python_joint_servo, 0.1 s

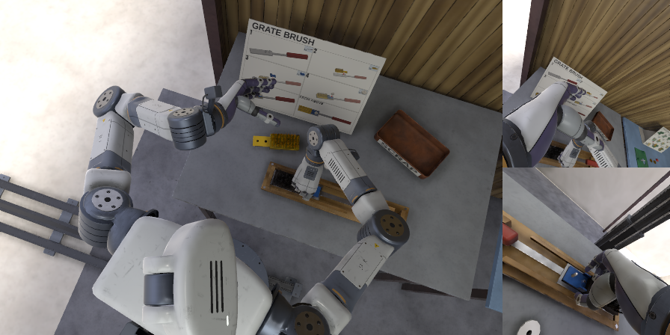R joints 62 19 -90 71 92 -101 -138, 449 -114 39, 0 0 -100, -98 -20 0, 32, tips 15 14 124, 15 79 125, 7 43 74, -10 40 66, -22 39 59. L joints 53 37 -38 144 34 -94 139, 477 61 451, 44 -83 -35, -80 -54 27, 96, tips 15 12 123, 21 -106 124, 4 -106 125, -13 -107 122, -28 -104 102. Torso joints 838. Base. Camera 121 -81 1300, 22 12 -97, 50 -86 1
right.servo_j([1.080, 0.331, -1.569, 1.233, 1.610, -1.758, -2.401])
right.gripper.move(0.032)
right.move_thumb(0.015, 0.014, 0.124)
right.move_index(0.015, 0.079, 0.125)
right.move_middle(0.007, 0.043, 0.074)
right.move_ring(-0.010, 0.040, 0.066)
right.move_little(-0.022, 0.039, 0.059)
left.servo_j([0.929, 0.637, -0.668, 2.509, 0.597, -1.645, 2.419])
left.gripper.move(0.096)
left.move_thumb(0.015, 0.012, 0.123)
left.move_index(0.021, -0.106, 0.124)
left.move_middle(0.004, -0.106, 0.125)
left.move_ring(-0.013, -0.107, 0.122)
left.move_little(-0.028, -0.104, 0.102)
torso.move(0.838)
base.move(0.000, 0.000, 0.000)

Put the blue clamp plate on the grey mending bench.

right.servo_j([1.080, 0.332, -1.569, 1.235, 1.610, -1.757, -2.400])
right.gripper.move(0.030)
right.move_thumb(0.015, 0.017, 0.124)
right.move_index(0.015, 0.077, 0.125)
right.move_little(-0.021, 0.039, 0.059)
